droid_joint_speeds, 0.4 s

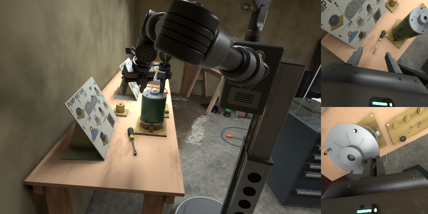R joints 114 11 -116 114 -61 13 12, 451 -88 215, 0 0 -100, 0 -100 0, 12. L joints 123 62 -110 131 -60 5 -63, 476 284 318, 35 -35 -87, -71 -71 0, 65. Torso joints 847. Base. Camera 179 981 575, 22 -89 -39, -95 -29 10

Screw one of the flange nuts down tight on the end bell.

[0.00, 0.00, 0.00, 0.01, 0.00, -0.01, 0.02, 0.76, 0.00, 0.00, 0.00, 0.00, 0.00, 0.00, 0.00, 0.41, 0.000, 0.000, 0.000, 0.000]
